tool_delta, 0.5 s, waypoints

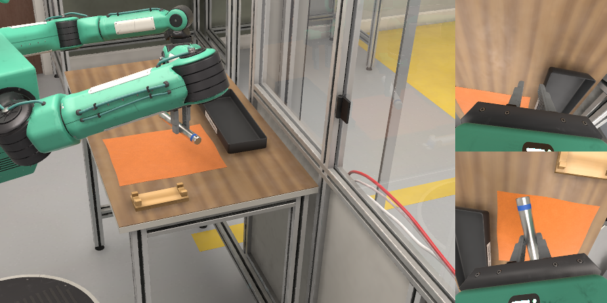R -115 924 1584, 0 100 0, -79 0 -61, 23. L -121 943 1881, 6 98 -20, 95 0 32, 31. Base. Camera 1826, 1 53 84, 100 -2 0

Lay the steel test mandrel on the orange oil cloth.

R468465519501500534477 L500499501500500500500 B500500500
